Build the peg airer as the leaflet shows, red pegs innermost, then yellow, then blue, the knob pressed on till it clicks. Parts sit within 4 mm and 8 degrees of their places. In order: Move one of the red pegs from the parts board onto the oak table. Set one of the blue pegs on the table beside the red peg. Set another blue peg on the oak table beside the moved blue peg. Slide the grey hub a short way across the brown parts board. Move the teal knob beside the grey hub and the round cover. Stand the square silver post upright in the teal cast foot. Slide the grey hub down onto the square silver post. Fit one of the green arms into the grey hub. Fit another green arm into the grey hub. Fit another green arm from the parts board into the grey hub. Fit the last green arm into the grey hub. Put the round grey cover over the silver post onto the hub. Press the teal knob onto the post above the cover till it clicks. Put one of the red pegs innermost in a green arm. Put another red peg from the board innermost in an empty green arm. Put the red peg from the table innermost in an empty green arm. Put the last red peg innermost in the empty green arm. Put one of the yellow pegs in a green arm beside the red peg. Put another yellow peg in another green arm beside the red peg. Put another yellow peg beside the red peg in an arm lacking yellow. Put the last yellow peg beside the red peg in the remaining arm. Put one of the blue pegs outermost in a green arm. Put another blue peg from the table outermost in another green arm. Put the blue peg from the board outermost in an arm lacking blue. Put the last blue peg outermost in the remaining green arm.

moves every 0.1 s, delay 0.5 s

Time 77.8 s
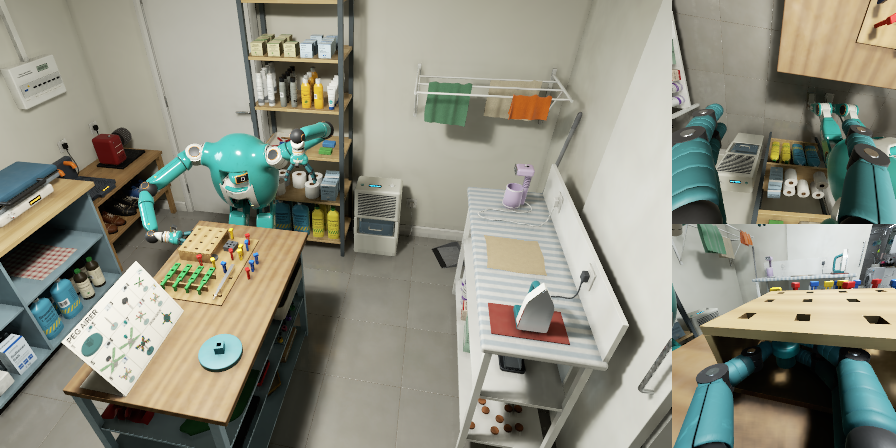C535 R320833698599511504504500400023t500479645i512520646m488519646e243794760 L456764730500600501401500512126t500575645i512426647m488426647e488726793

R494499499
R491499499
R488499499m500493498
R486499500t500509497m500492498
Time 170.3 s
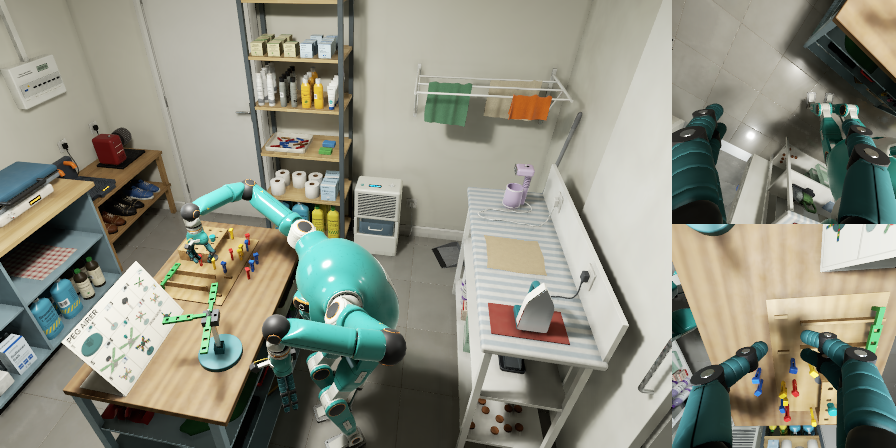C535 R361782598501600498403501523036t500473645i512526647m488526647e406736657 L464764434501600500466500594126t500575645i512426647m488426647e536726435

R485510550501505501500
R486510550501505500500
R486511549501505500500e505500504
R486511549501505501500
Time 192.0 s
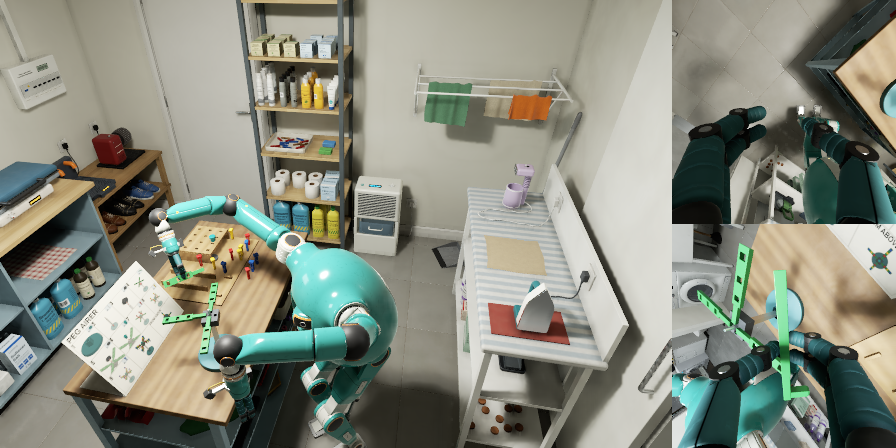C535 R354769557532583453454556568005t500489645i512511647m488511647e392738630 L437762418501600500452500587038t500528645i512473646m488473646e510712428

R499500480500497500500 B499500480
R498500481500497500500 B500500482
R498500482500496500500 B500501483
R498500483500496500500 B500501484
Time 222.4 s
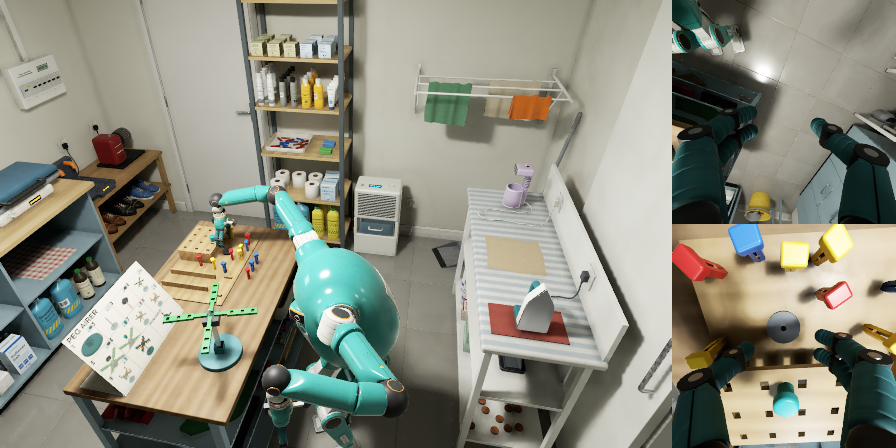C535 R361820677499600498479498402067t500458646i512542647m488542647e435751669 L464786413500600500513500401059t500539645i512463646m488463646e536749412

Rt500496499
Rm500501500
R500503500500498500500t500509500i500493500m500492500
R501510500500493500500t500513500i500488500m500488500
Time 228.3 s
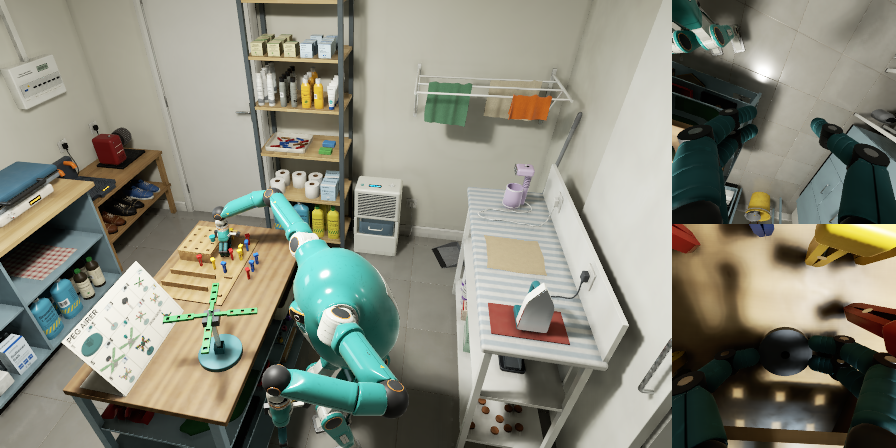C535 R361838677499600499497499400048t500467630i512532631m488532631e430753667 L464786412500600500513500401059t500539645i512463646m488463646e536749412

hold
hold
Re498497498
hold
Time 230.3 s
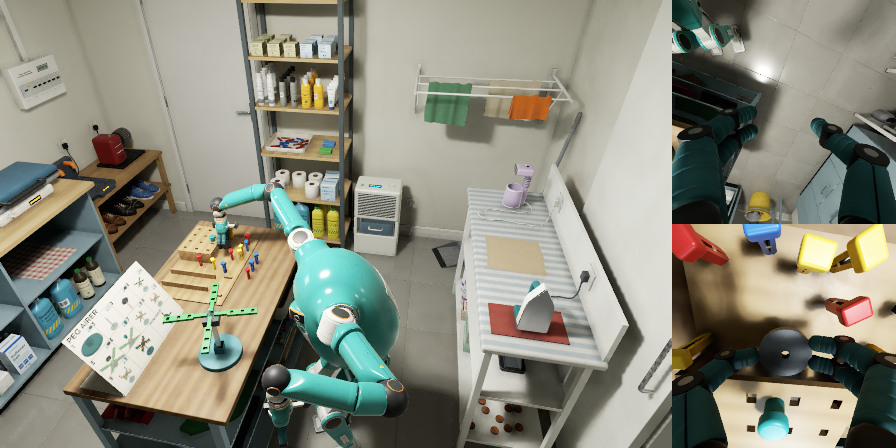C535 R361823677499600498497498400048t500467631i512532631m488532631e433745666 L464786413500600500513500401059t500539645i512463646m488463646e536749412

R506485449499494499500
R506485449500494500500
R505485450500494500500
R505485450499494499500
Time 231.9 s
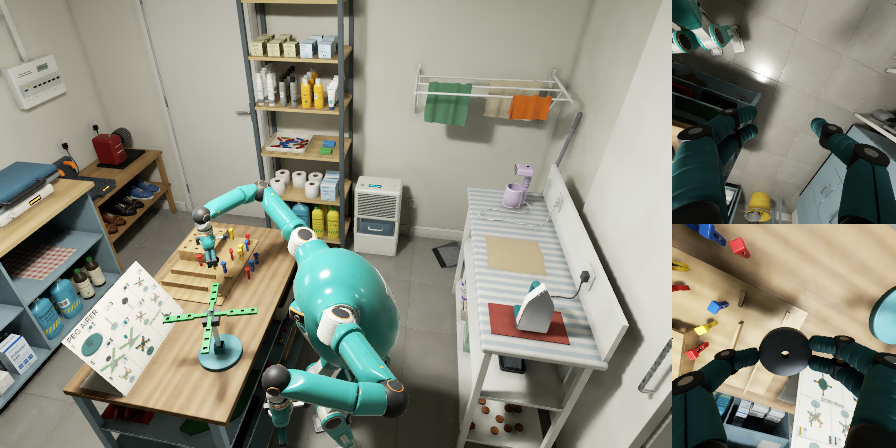C535 R370788598500600498529499404048t500467631i512532631m488532631e419737655 L464786412500600500513500401059t500539645i512463646m488463646e536749412

R506486450499494500500e483490462
R506485450499494500500e485491460
R506485450500494500500
R506485450500494500500
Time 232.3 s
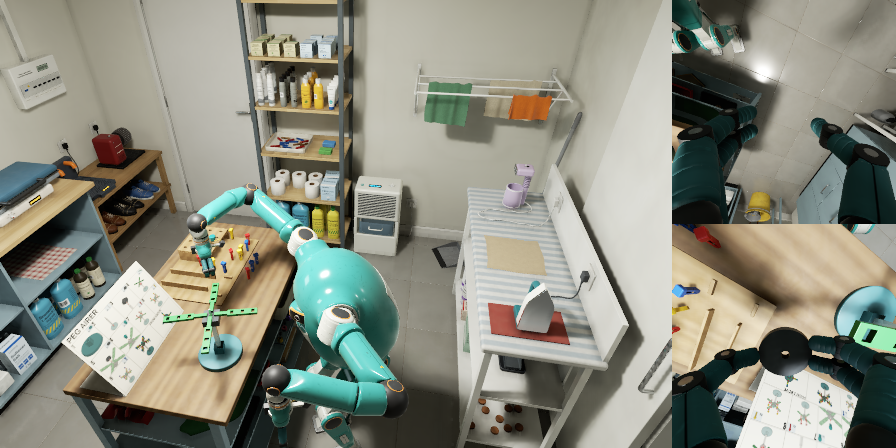C535 R372782576500600499537499407048t500467631i512532631m488532631e408733642 L464786412500600500513500401059t500539645i512463646m488463646e536749412

R506485450499494500500
R506485450499494500500
R506488451500494501500
R506492451500494501500
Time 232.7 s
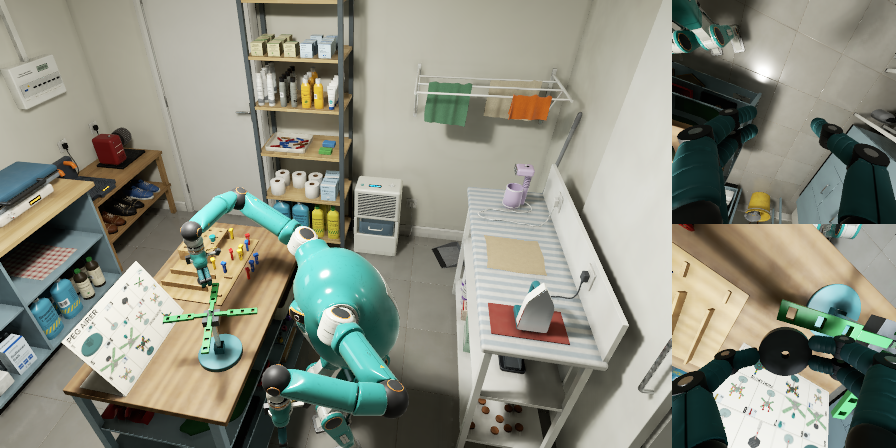C535 R374775554500600498546498411048t500467631i512532631m488532631e400728624 L464786412500600500513500401059t500539645i512463646m488463646e536748412

R504508462499496500500
R502527479499497500500
R500527492
R500512498
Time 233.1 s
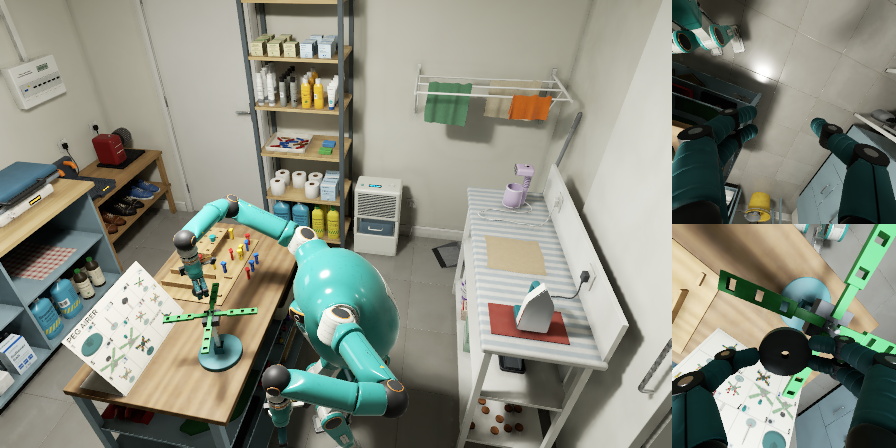C535 R377769533501600498553498415048t500467631i512532631m488532631e396724604 L464786412500600500513500401059t500539645i512463646m488463646e536748412

hold
hold
hold
hold
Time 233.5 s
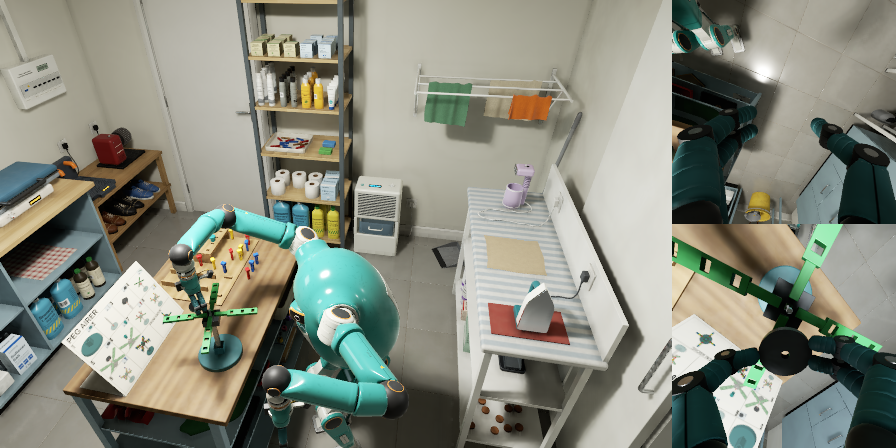C535 R378772517501600499559498419048t500467631i512532631m488532631e395726589 L464787412500600500513500401059t500539645i512463646m488463646e536748411

hold
hold
R510501506501500500500
R518503511
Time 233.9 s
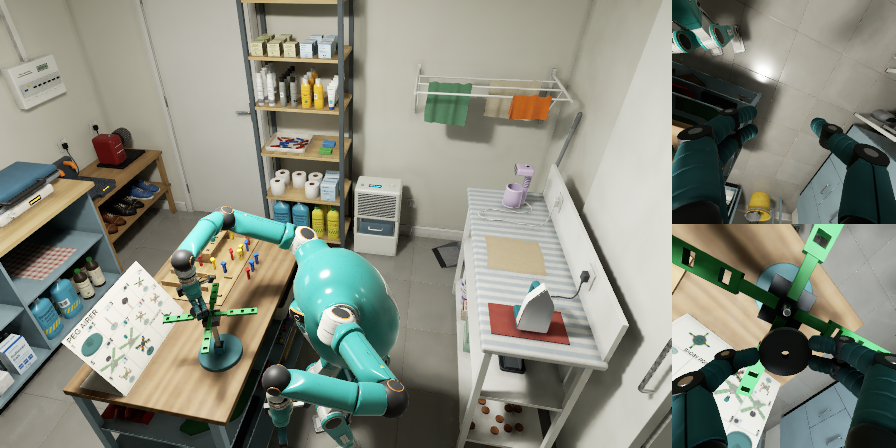C535 R378775516501600498559498420048t500467631i512532631m488532631e394727589 L464786412500600500513500401059t500539645i512463646m488463646e536749412

R518502511501500500500e502495512
R513502508e502495507
R509501505501500499500
R506501503
R503503502
R501505501
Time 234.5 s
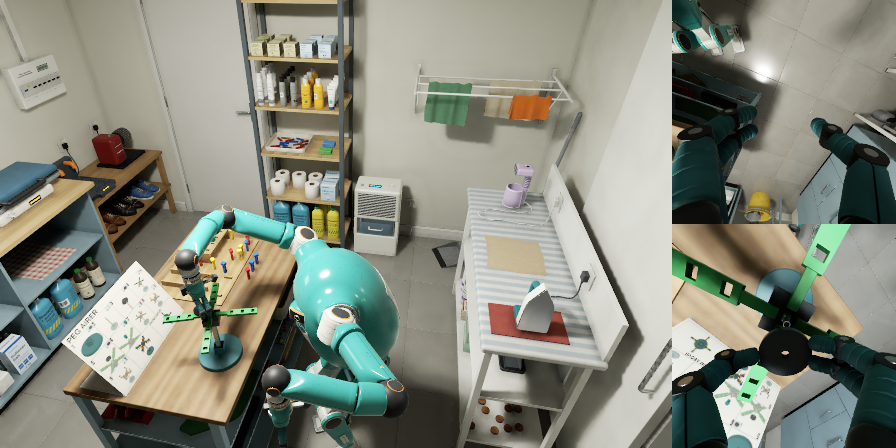C535 R382776518500600499559499419048t500467631i512532631m488532631e395727592 L464786412500600500513500401059t500539645i512463646m488463646e536749412

R500506500
R500506500
R500504500
R500502500
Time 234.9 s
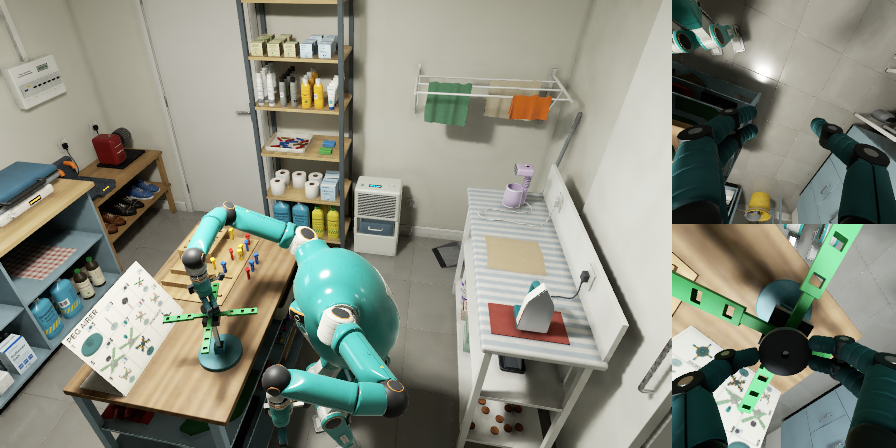C535 R387777521501600500559499420048t500467631i512532631m488532631e395725595 L464786412500600500513500401059t500539645i512463646m488463646e536749412

hold
hold
R500500500
hold
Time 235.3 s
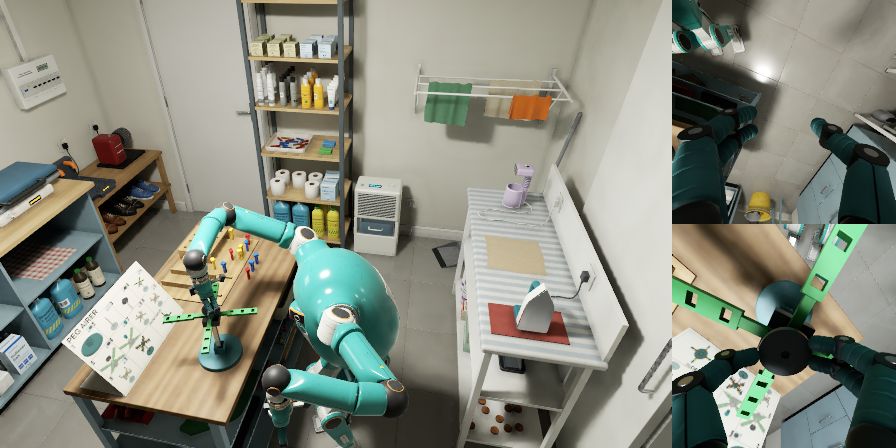C535 R387779521501600500559499420048t500467631i512532631m488532631e395726595 L464786412500600500513500401059t500539645i512463646m488463646e536749412

hold
R500505500
R500510500
R500511500
R500508500
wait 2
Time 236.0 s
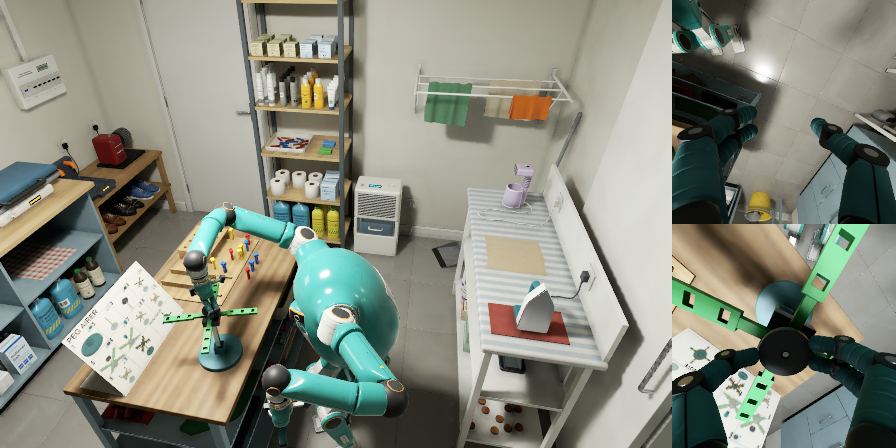C535 R387780521501600500559499420048t500467631i512532631m488532631e395726595 L464786412500600500513500401059t500539645i512463646m488463646e536749412

hold
Rt500501500
Rt500499500i500499500m500499500
Rt500498502i500502502m500502502
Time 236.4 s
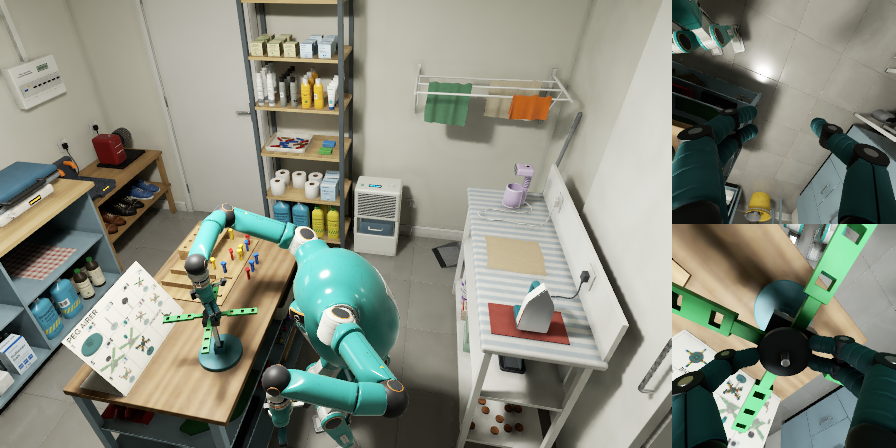C535 R387783521501600500559499420048t500467631i512532631m488532631e394728595 L464786412500600500513500401059t500539645i512463646m488463646e536749412

Rt500498503i500502503m500502503
Ri500502503
Rt500501500
Rt500501499m500502502
Rm500502502
R500500500t500499500m500502503
R500499500t500499501m500502503
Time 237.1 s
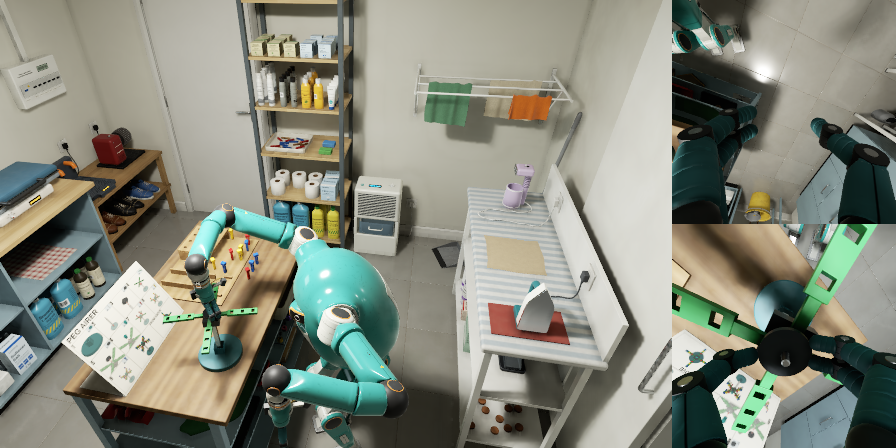C535 R387783521501600500559499419051t500465632i512533633m488533632e394728595 L464786412500600500513500401059t500539645i512463646m488463646e536749412

R500491500
R500477500m500502502
R500474499m500501500
R500486500i500501500m500500499
hold
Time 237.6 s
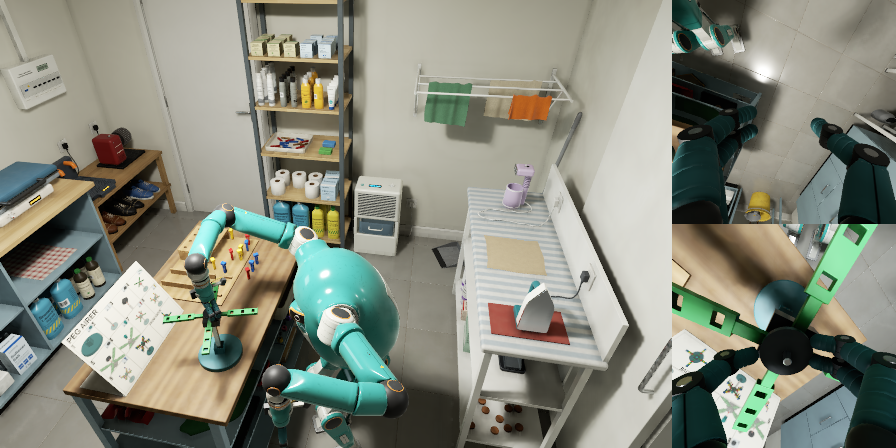C535 R387783521501600499559499419051t500465632i512534634m488534634e394728595 L464786412500600500513500401059t500539645i512463646m488463646e536749412

hold
R500500500t500499500
Rt500498502i500502502m500502501
Rt500489508i500511508m500510507
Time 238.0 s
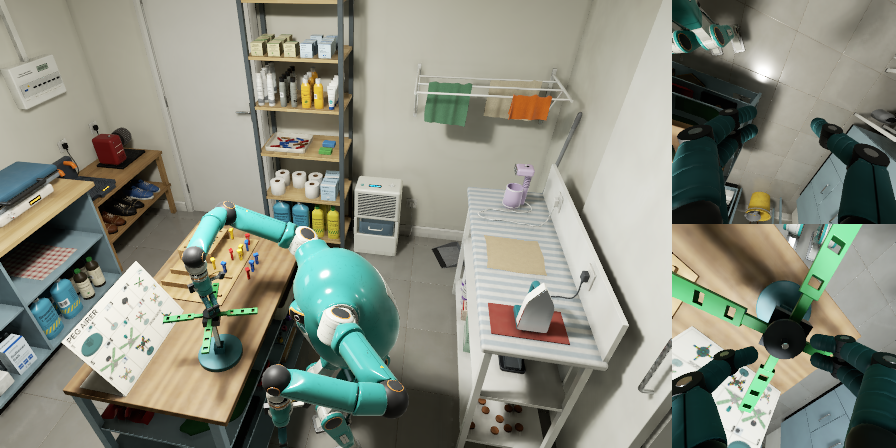C535 R387775521501600500559499420053t500465633i512534634m488535636e395725595 L464786412500600500513500401059t500539645i512463646m488463646e536749412

Rt500478512i500525512m500524512
Rt500468510i500533510m500533510
Rt500475506i500528505m500529505
hold
Rt500491499m500506500
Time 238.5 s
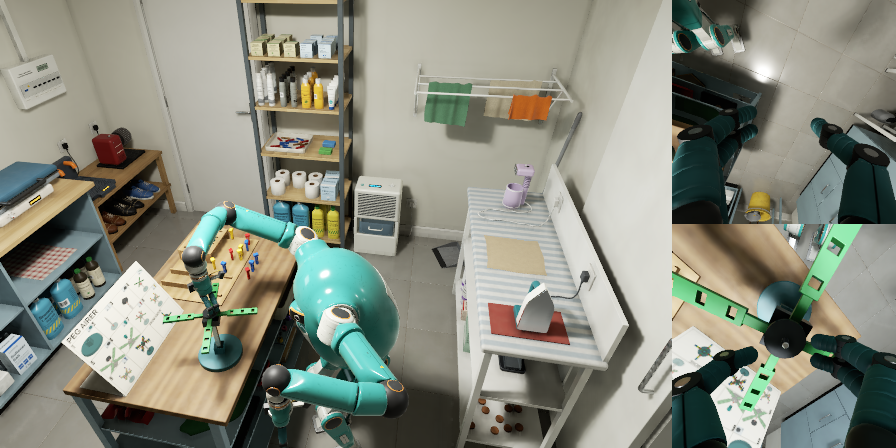C535 R387775521501600500559499419054t500464634i512535635m488535635e395725595 L464786412500600500513500401059t500539645i512463646m488463646e536749412

Rt500495499i500501500
hold
R499489501t500511500i500492500m500491500
R498469504t500512500i500488500m500488500
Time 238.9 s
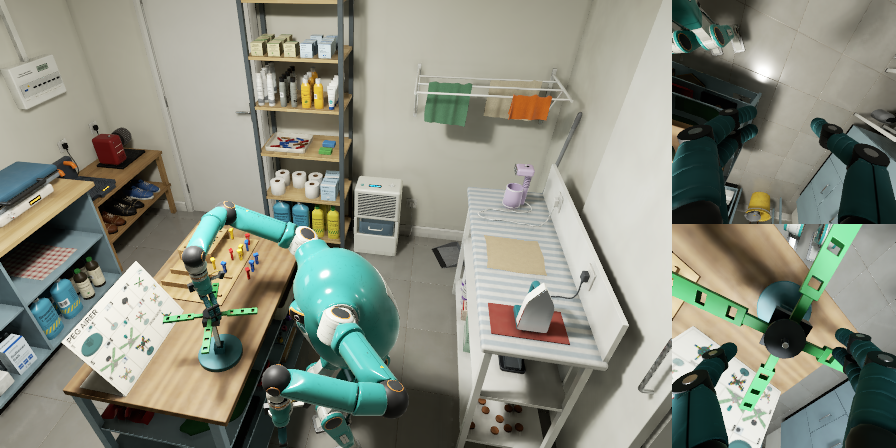C535 R387775521501600500559499420118t500433646i512568647m488568647e395725595 L464786412500600500513500401059t500539645i512463646m488463646e536749412

R496466516t500511499m500489499
R492486533500499500500t500507499i500490499m500490499
R487504546500498500500t500506500i500490500m500489500
R485512550500498500500t500506500i500489500m500488500
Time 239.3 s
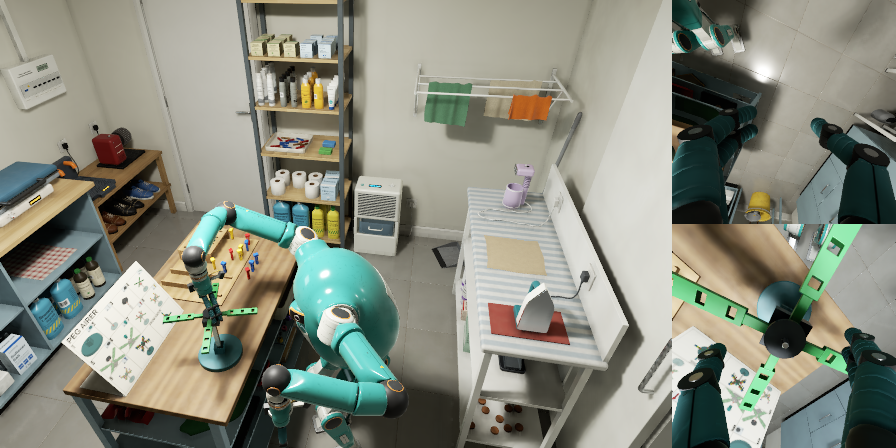C535 R387775521501600500559499420126t500425646i512574647m488574647e395725595 L464786412500600500513500401059t500539645i512463646m488463646e536749412

R486513550t500506500i500488500m500488500
R487513549501498500500t500507500i500489500m500488500e508509543
R487513549501498500500t500507500i500489500m500488500e511508541
R487513549500498500500t500508500i500488500m500488500
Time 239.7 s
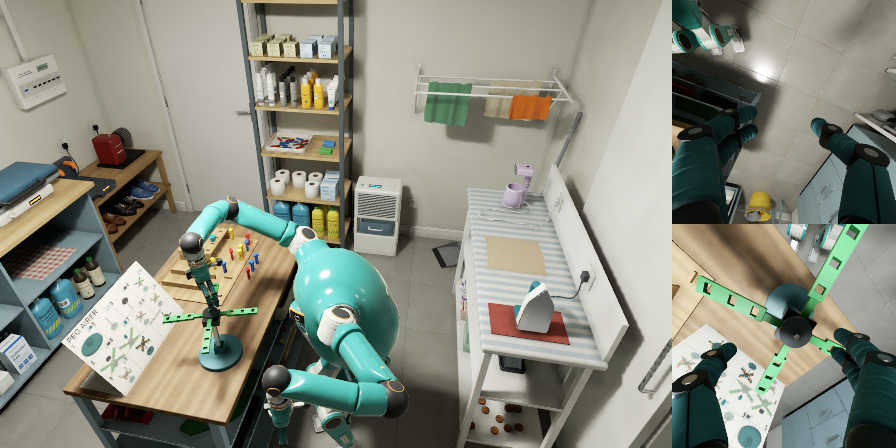C535 R385765528501600500560499420105t500438646i512561647m488561647e397722601 L464786412500600500513500401059t500539645i512463646m488463646e536749412

R487513548500498500500t500508500i500488500m500488500
R486513549t500509500i500488500m500489500
R486513550501498500500t500509500i500495500m500495500
R487513549t500509500i500495500m500496500
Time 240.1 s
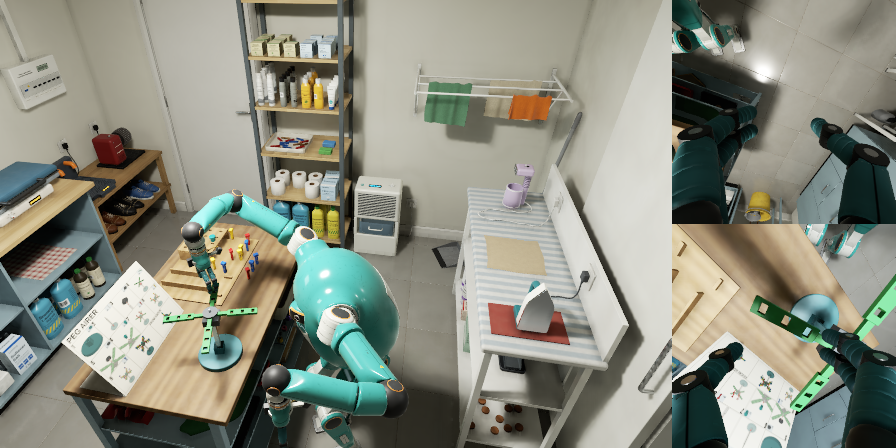C535 R379770550501600500562499422084t500446646i512548647m488547647e399726620 L464786413500600500513500401059t500539645i512463646m488463646e536749412

R487513549500498500500t500512500
R487513549500498500500t500502499i500496499m500496499
R486513549501498500500t500510498i500490498m500490498
R486513549501498500500t500502500i500498500m500499500e518505519
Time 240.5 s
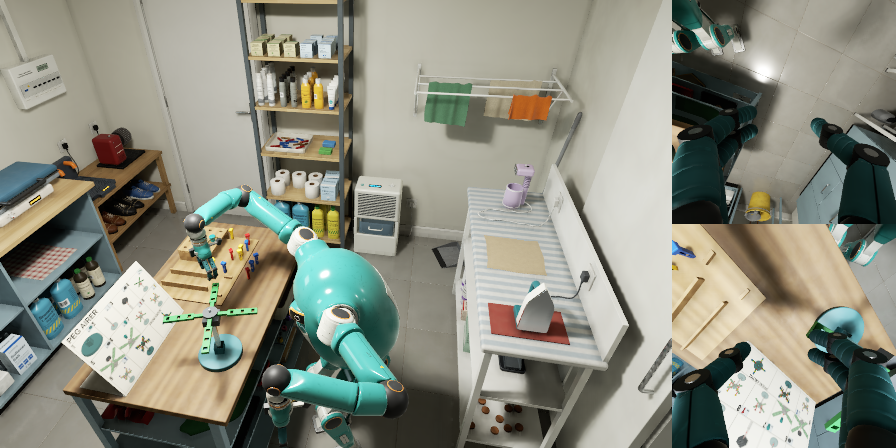C535 R373776571501600500564499423062t500455646i512534647m488533647e405731637 L464786413500600500513500401059t500539645i512463646m488463646e536749412

R486513549t500510498i500495499m500496499e519504518
R487513549500499500500t500501501i500504501m500505501e518504516
R487513549500498500500
R486513549500498501500t500497501m500504501
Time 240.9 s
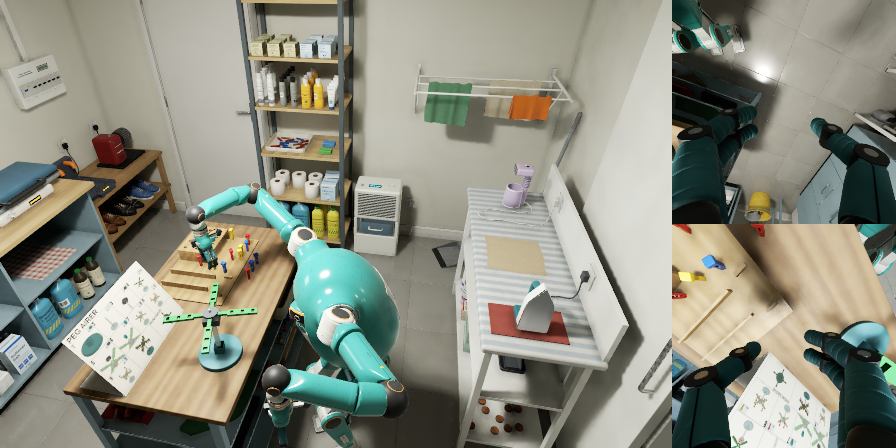C535 R368781593501600500566499425046t500466646i512530647m488529647e414736650 L464786412500600500513500401059t500539645i512463646m488463646e536749412

R486514549500498501500
R486513549501498500500
R486513548501498500500
R487513548
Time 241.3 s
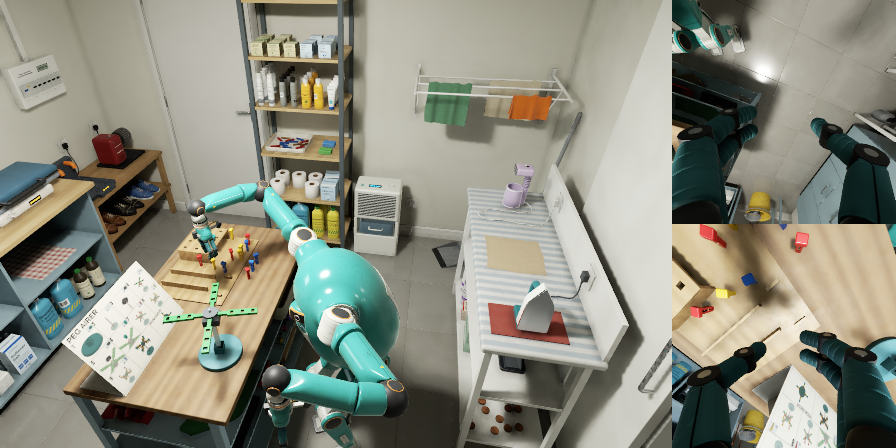C535 R362787614501600500568499427035t500473644i512525646m488525646e422738657 L464786412500600500513500401059t500539645i512463646m488463646e536749412

R487513549500498501500
R487512549
R486513549501498501500
R486513549501498500500
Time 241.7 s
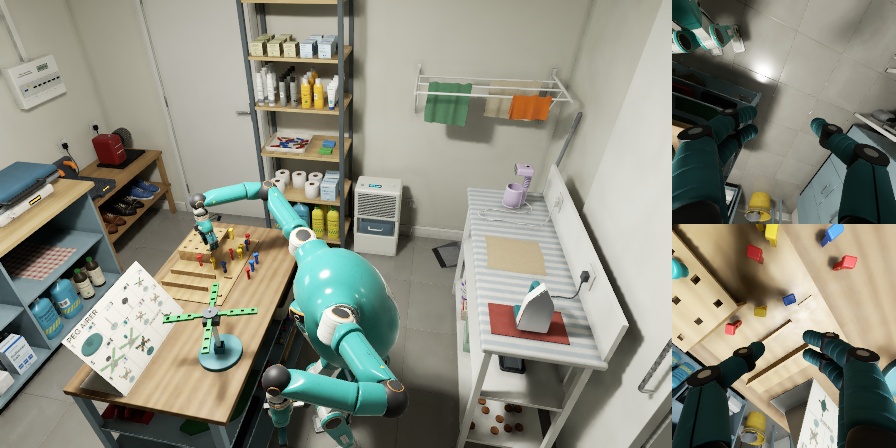C535 R357793635501600500570499429042t500470645i512528647m488529647e426741661 L464786413500600500513500401059t500539645i512463646m488463646e536749412

R487513547501498500500
R487512545e479509485
R491509533500499501500
R495503515
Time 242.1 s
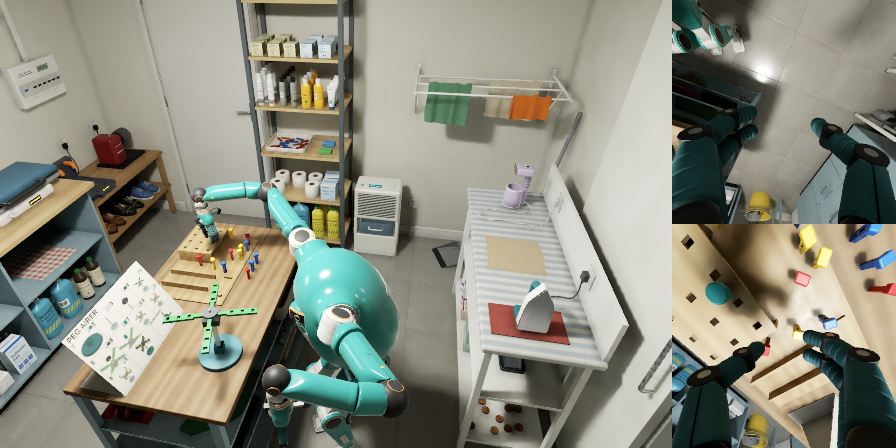C535 R351798656500600500572499431042t500470645i512528647m488529647e425743661 L464786412500600500513500401059t500539645i512463646m488463646e536749412

hold
hold
R500500500501500500500
R499500500
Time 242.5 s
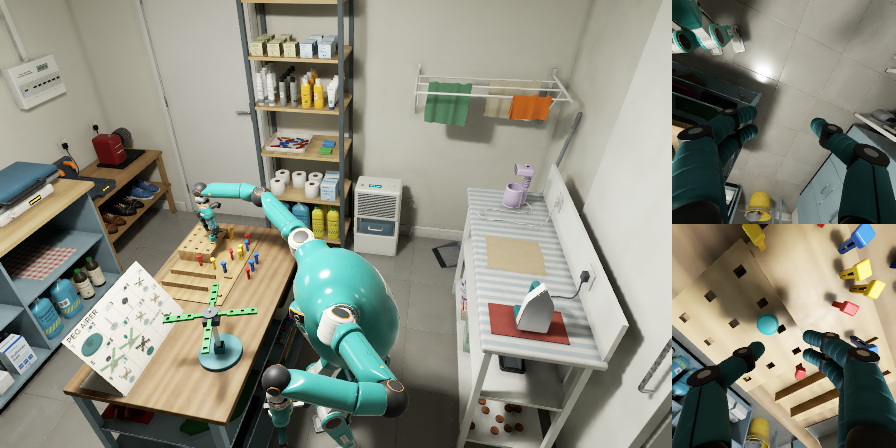C535 R346804677501600500574499432042t500470645i512528647m488529647e417747657 L464786413500600500513500401059t500539645i512463646m488463646e536749412

hold
hold
hold
R500513500
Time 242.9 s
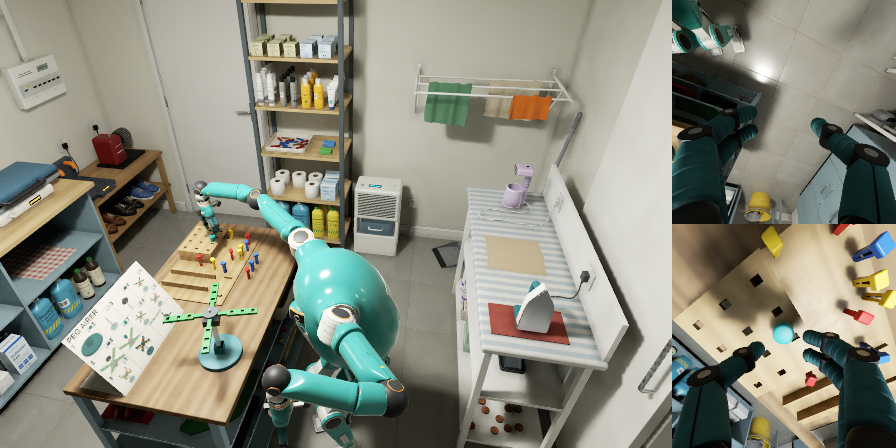C535 R345805681500600500574500433042t500470645i512528647m488529647e415748655 L464786412500600500513500401059t500539645i512463646m488463646e536749412

R500525501
R500525501
R500517501
R500509500
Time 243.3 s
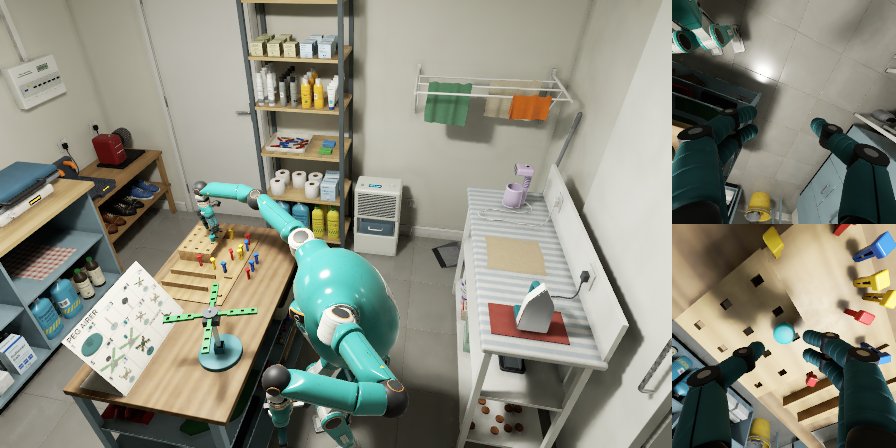C535 R345805681500600500574500433042t500470645i512528647m488529647e415748655 L464786412500600500513500401059t500539645i512463646m488463646e536749412

hold
hold
hold
hold
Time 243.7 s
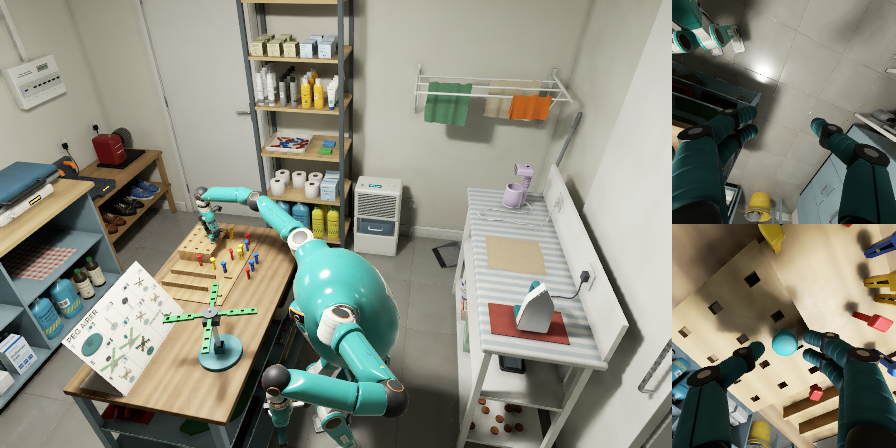C535 R344813681500600500574500433042t500470645i512528647m488529647e414750656 L464786413500600500513500401059t500539645i512463646m488463646e536749412

Rt500508500i500491500m500492500
Rt500502500i500498500m500499500
Rt500507499i500495499m500495499
Rt500505500i500494500m500495500
Ri500495500m500495500
Rt500504500i500496500
Rt500501500m500499500
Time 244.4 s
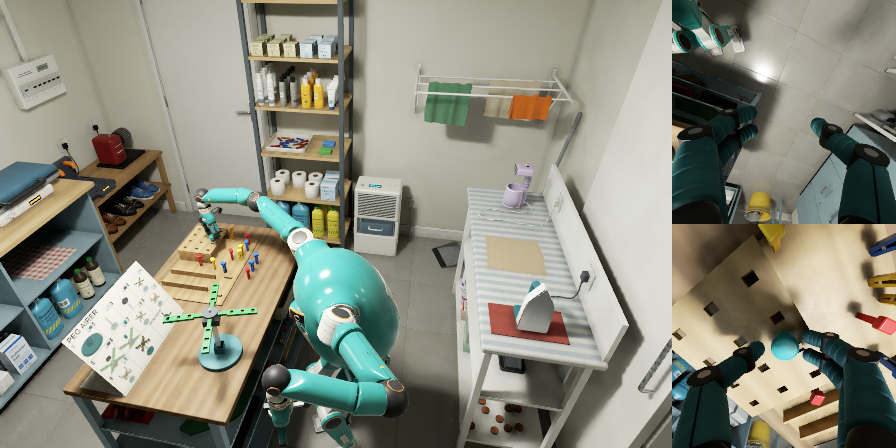C535 R344815681500600500574500433040t500471645i512527647m488528647e414751656 L464786412500600500513500401059t500539645i512463646m488463646e536749412

Rt500507498i500494499m500495499
Rt500512496i500490497m500491497
Rt500514495i500489497m500489497
R500488498
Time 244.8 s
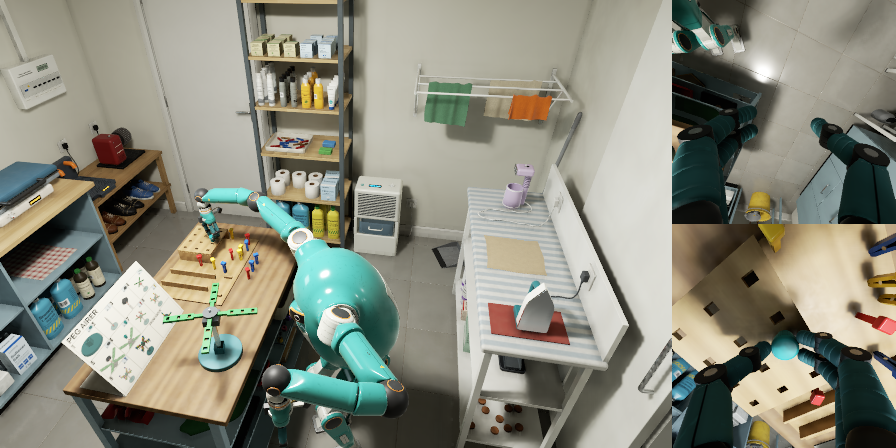C535 R344815681500600500574500433026t500478645i512521647m488522646e414751656 L464786412500600500513500401059t500539645i512463646m488463646e536749412

R501467496t500511496m500491497
R504459485499499500500t500510497i500491497m500492498
R509468468499498500500t500509497i500492497m500493498
R512481455500497500500t500508497i500493497m500494498
R513486450500497500500i500494498
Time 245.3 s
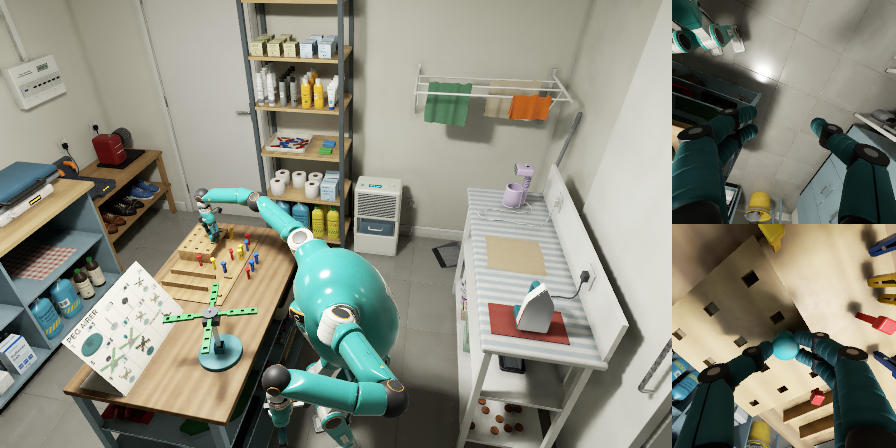C535 R344815681500600500574500433021t500481645i512518647m488520646e414751656 L464786412500600500513500401059t500539645i512463646m488463646e536749412

R513487449
R513487447500498499500
R513488447499497499500i500493498
R513488448499497499500
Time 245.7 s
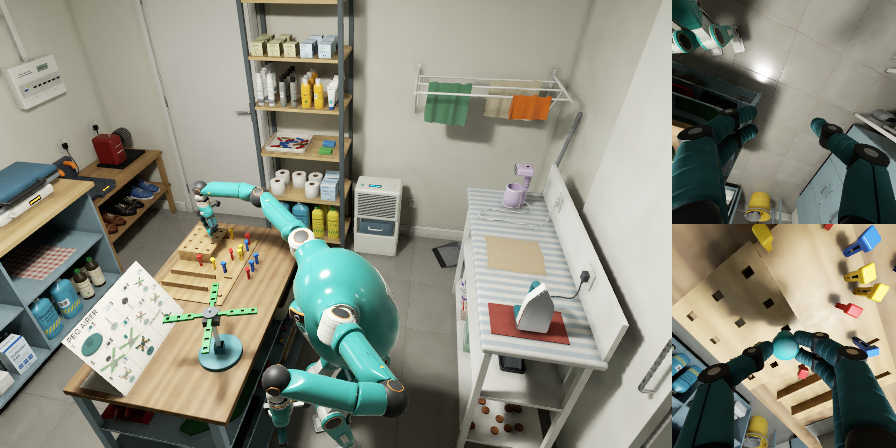C535 R346801674500600500575500434021t500480645i512518646m488519646e419745658 L464786412500600500513500401059t500539645i512463646m488463646e536749412

R513488448499497500500
R513488447499497500500e494494494
R513488449499497499500e491493491
R513487448500497499500
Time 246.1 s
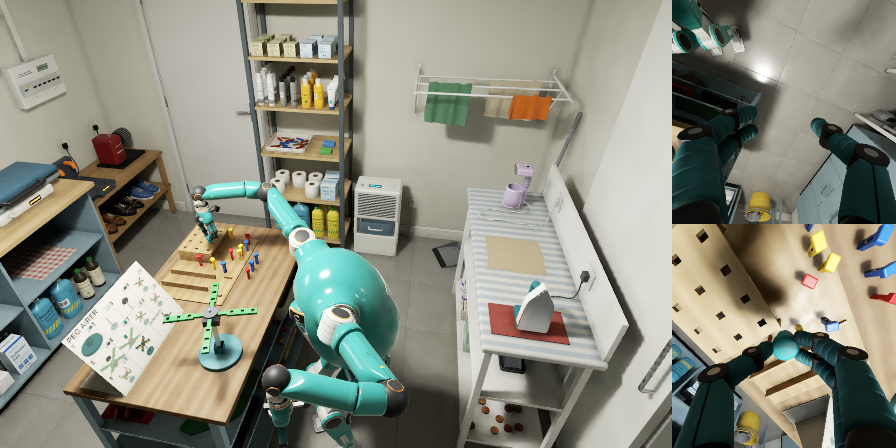C535 R352795652499600501578501437021t500480645i512518646m488519646e426742661 L464786412500600500513500401059t500539645i512463646m488463646e536749412

R513488448500497499500
R513487448499497500500
R513488449499497500500
R513488448500497500500
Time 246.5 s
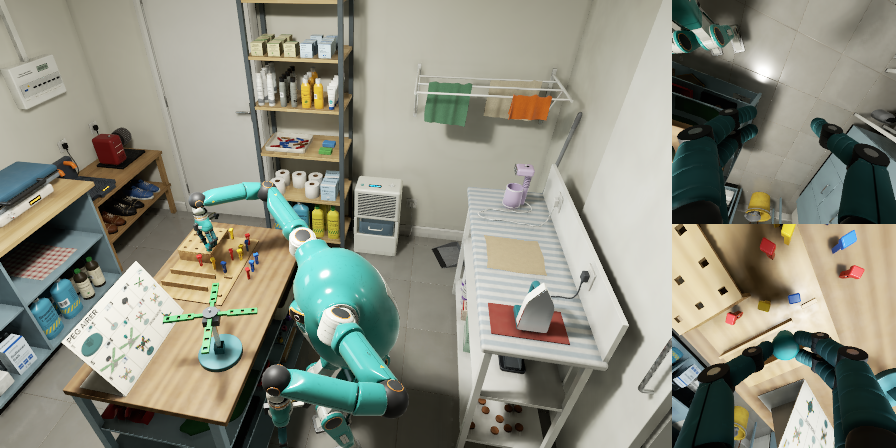C535 R357790630499600500580501440021t500480645i512518646m488519646e425740660 L464786413500600500513500401059t500539645i512463646m488463646e536748412

R513488448500497499500
R513488448499497499500e480490473
R513488448499497500500e482487471
R513487448500497500500
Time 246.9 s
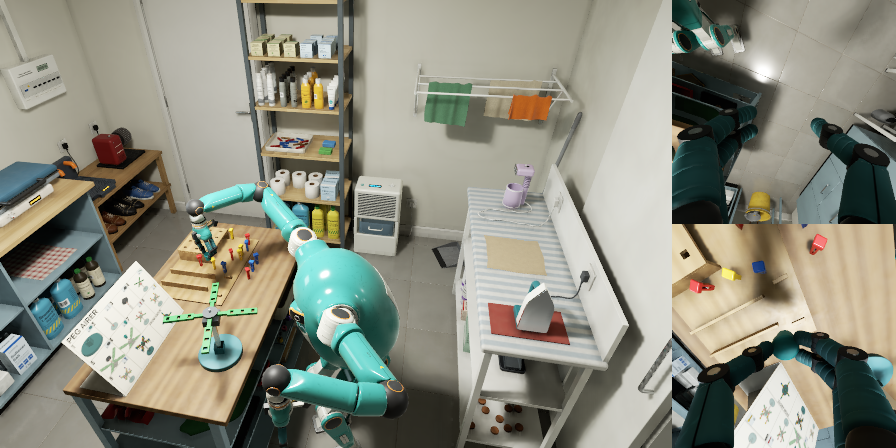C535 R362785607500600500583500444021t500480645i512518646m488519646e419738655 L464786412500600500513500401059t500539645i512463646m488463646e536749412

R513488448500497500500
R513488448500497500500
R513487449499497500500
R513487448499497500500
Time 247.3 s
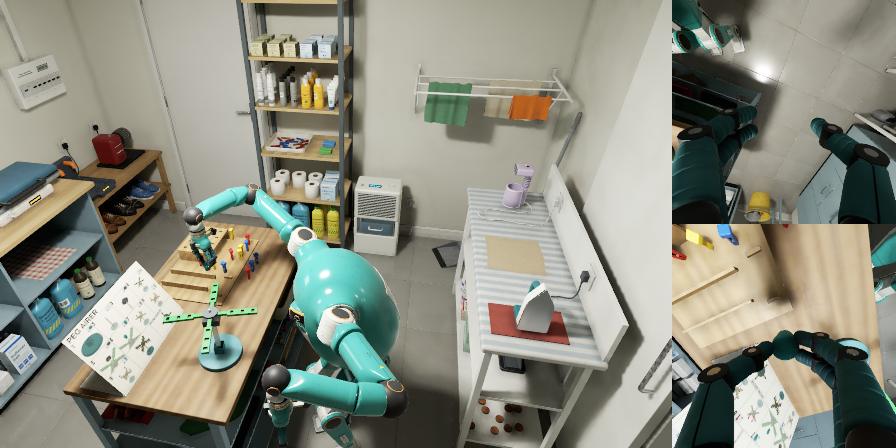C535 R368779585500600500585500448021t500480645i512518646m488519646e410734645 L464786412500600500513500401059t500539645i512463646m488463646e536749412

R513488449500497500500e491488456
R513488448500497500500e494487453
R513488448499497500500e497489454
R513488448499497500500
